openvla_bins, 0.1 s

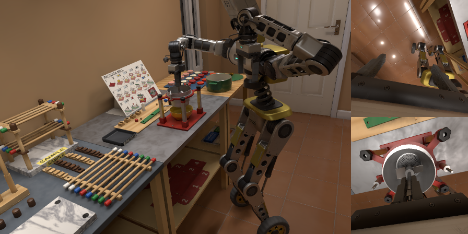R 17 -189 1527, 10 90 43, 51 -42 75, 11. L 279 -167 1036, 10 90 43, -21 -40 89, 110. Base. Camera 709, -10 -90 -43

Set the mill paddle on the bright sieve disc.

128 128 128 128 128 128 0 128 128 128 128 128 128 255 128 128 128
